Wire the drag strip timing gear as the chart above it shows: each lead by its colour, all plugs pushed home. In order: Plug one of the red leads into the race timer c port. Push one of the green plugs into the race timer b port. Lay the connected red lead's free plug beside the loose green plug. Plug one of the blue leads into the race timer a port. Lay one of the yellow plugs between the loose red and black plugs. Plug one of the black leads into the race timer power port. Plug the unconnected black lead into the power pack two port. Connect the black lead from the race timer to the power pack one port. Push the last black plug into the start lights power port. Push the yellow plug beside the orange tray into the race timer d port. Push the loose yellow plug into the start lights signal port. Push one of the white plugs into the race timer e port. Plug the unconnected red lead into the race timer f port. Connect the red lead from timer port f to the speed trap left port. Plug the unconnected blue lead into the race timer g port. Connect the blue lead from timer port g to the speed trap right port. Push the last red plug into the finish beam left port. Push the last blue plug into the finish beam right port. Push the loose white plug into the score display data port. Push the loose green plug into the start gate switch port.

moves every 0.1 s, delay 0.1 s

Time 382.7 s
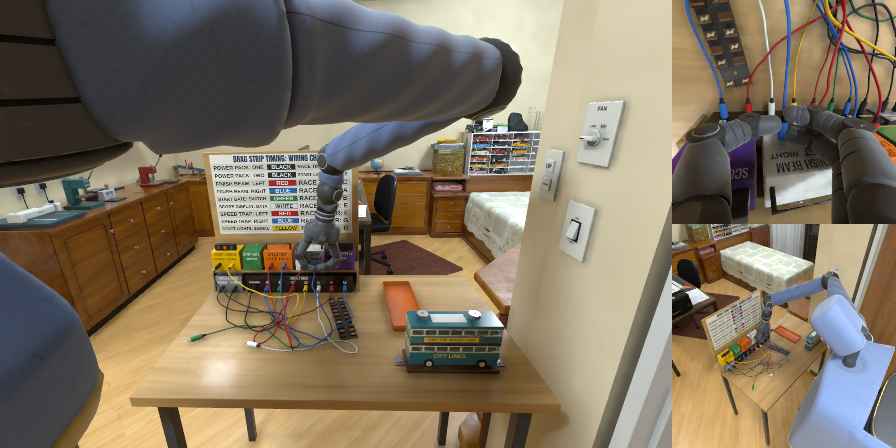C519 R479611476479597508402479502002t500485659i515508661m485512661e556485387

R499497507e496498505
R499496508
R499497509
R500497509
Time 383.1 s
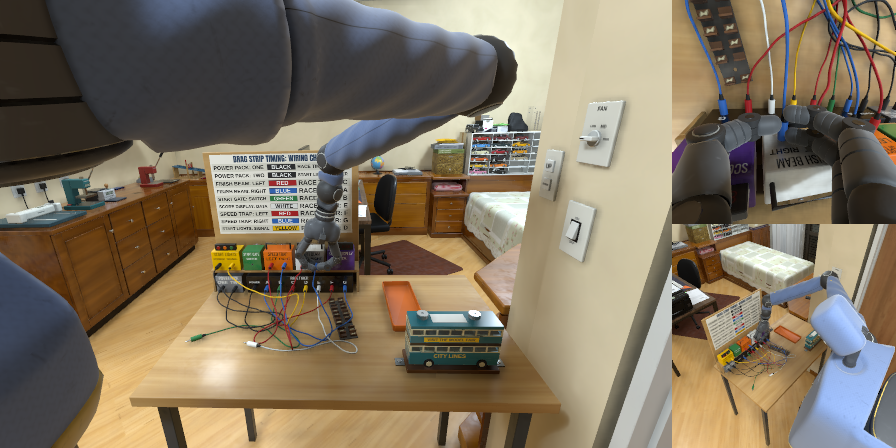C519 R479611478479598508402479502002t500485659i515508661m485512661e554483388

R500497506
hold
hold
R499497503
R499498500t500516490
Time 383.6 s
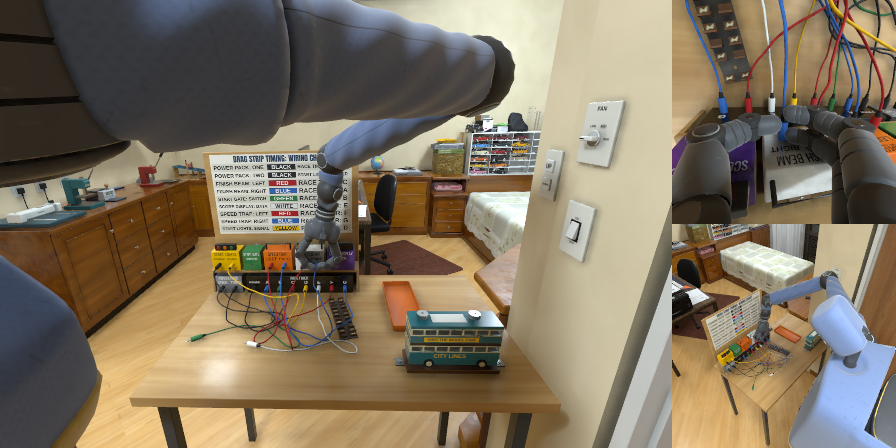C519 R479611478479598508402479501002t500485659i515508661m485512661e554484389

R499498499t500511493i500494495m500491494
R499498498t500500498i500504498m500501497
R499498498t500493501i500512500m500508499
Rt500491501i500513500m500509499
